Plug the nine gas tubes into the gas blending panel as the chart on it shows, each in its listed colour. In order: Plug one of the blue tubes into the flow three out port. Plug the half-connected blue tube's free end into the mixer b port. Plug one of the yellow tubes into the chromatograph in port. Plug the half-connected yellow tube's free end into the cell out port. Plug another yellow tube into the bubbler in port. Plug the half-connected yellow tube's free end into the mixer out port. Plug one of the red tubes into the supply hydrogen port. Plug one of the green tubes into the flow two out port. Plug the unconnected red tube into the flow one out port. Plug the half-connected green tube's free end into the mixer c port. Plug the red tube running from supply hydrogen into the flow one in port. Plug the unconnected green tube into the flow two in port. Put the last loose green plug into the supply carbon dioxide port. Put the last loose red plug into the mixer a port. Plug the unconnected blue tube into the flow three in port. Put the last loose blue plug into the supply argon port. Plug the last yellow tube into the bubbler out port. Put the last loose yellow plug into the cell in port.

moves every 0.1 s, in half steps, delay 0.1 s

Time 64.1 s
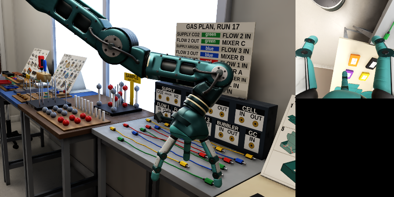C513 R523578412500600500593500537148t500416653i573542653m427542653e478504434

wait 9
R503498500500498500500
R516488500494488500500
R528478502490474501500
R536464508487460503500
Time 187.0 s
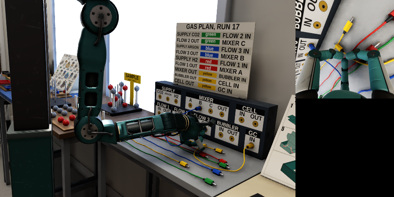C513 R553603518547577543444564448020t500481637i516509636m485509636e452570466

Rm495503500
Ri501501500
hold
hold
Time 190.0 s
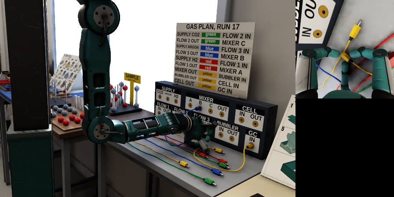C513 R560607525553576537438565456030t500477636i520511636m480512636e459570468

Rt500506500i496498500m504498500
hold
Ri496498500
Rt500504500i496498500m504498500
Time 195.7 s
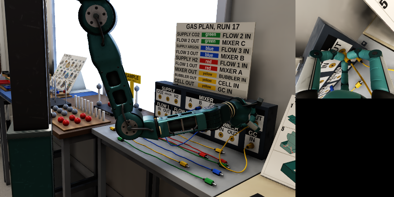C513 R599575504574551545464585462012t500491633i513508636m485509636e485567469

R508498506501500499500i492495495
hold
hold
hold
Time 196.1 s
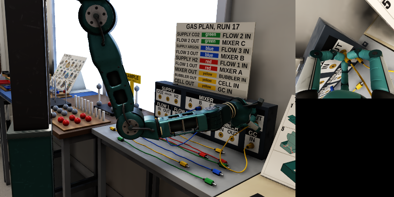C513 R600575505574550545465586463012t500491633i513508636m485509636e485567470

R501498501
Rt500499501i493496496m507496496
R501498501t500494502i498499498m503498498
R501498501501500499500t500490503i503502500m499501500
R499500501508496491500t500490503i504502501m498501500
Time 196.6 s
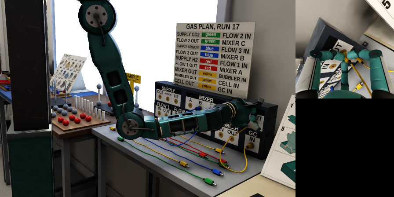C513 R600575505574550545465586463014t500488634i514508636m484509636e485567470

R497506500514492482500i504503501m498501500
R497508497518492478500i504502501
R497506497520492477500
R497504497520492477500i501500500
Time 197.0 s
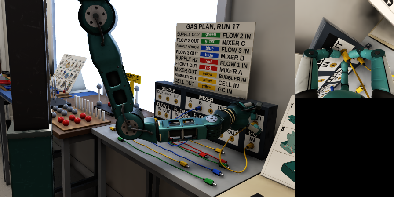C513 R599575505577535554478593471025t500480637i518511637m483510636e486566469

R499504499518494478500i499499500
R499506499518494478500
R499506499518492478500
R500502497512496487500
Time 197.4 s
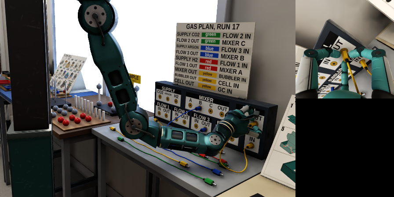C513 R599576504578514561496599484025t500479637i518510637m482510636e492564468

hold
hold
Rt500503500i497498500m502499500
Rt500505500i495497500m504498500
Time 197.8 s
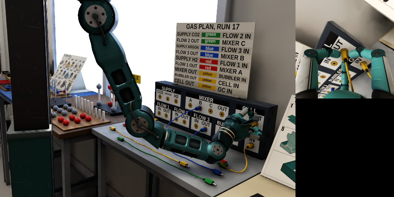C513 R599576504578508562500599487024t500479637i518510637m482510636e493564468

Rt500505500
Rt500504500i495497500m504498500
Rt500504500i495497500m504498500
Rt500504500i500500499m501500500
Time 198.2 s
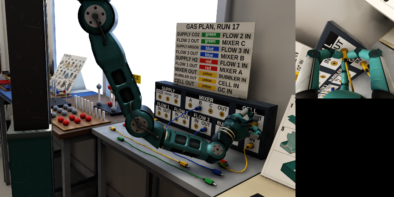C513 R599576504578508562499599487014t500485637i513507637m486508637e493564468

Rt500502500
Rt500506495i490494492m510494493
Rt500511490i481489484m518490485
Rt500511490i481489485m518490485
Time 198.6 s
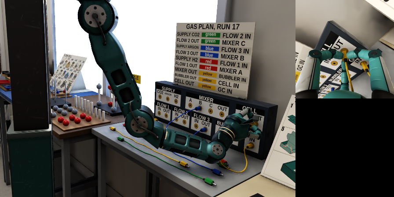C513 R599576504578508562499599487010t500487636i512507636m488507636e493564468

Ri482490486m517491486
R499500501
R503500503
R504500504
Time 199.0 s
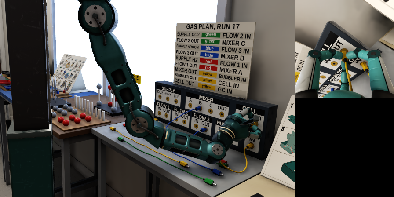C513 R599576504578508562499599487010t500487636i511507636m488507636e493564468

R507502507t500512490i482489485m518490485
R509502510t500514489i480488483m520489483
R513502512501498499500t500516487i478487480m521488480
R516502515i477487479m522487479
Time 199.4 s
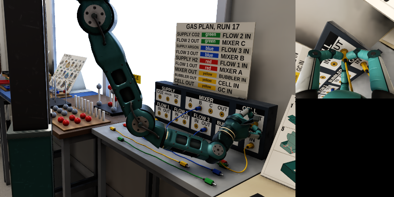C513 R600576504578507562500599488010t500487635i511507636m488507635e495563468

R517502517
hold
Rt500513491i482489486m518490486
R507502507t500504497i493496496m507496496
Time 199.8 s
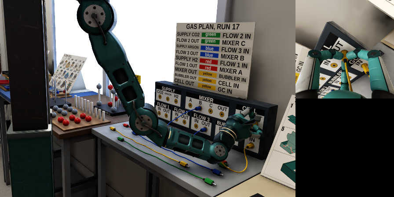C513 R601576505578507563500599489010t500487635i511507636m488507635e496562468

R501502504t500499500i500500501m500500501
R500502503t500498500i501500500m499500500
R499502501t500498500i502501500m498501500
Rt500498500i502501500m498501500
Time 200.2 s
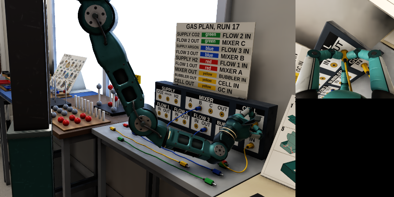C513 R601576505577507563500599488013t500485636i513507636m487508636e495563468

R497500500t500494500i505503500m495503500
Rt500491501i508504500m494503500
Ri506503500
Rt500497500
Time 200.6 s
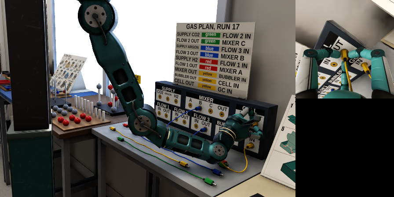C513 R600576505577507563500599488028t500477636i519511636m481511636e495563468

Rm498501501
R497498497t500499500i502501500m498501501
R484496488t500498500i502501500m497502500
R470496476i502501500m498501500
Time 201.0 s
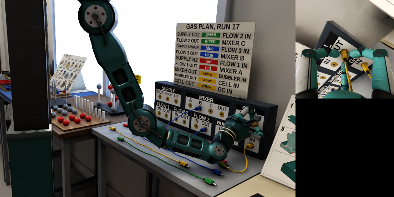C513 R599576504577507563500599488032t500476636i521512636m479512636e493564468

R464492471
R464486471
R468480473
R472474477497500500500
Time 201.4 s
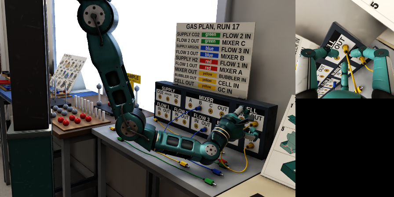C513 R591573498577508563500599488034t500475636i522513636m478513636e484567466

R471466485484498500500
R469462492472496501500
R467460505459494502500
R463464519449492503500
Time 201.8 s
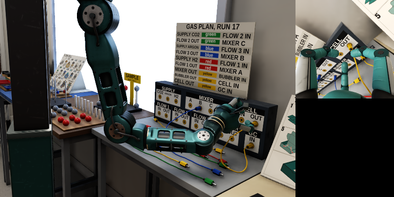C513 R584566497576521562500595468034t500475636i522513636m478513636e476569466

R461470532445492504500
R462480539443492505500
R462498542440492505500
R462514542437492505500
